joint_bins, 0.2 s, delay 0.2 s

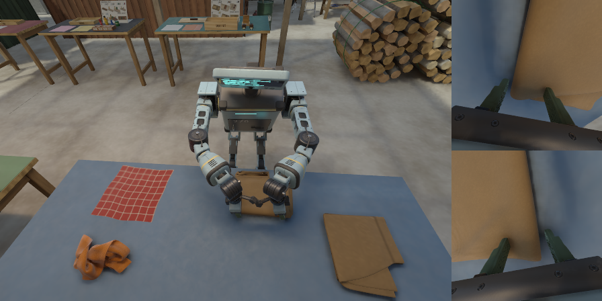R joints 121 6 -93 45 -77 86 -51, 645 -52 828, -11 16 -98, 99 0 -11, 63. L joints 119 6 -87 46 76 -104 -53, 650 148 837, -8 29 -95, -100 0 9, 63. Torso joints 326. Base. Camera 1133 -52 1736, -69 -7 -72, -6 100 -4

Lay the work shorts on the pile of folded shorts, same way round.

127 128 128 129 128 127 129 146 127 129 128 129 128 129 129 146 128 128 128 128
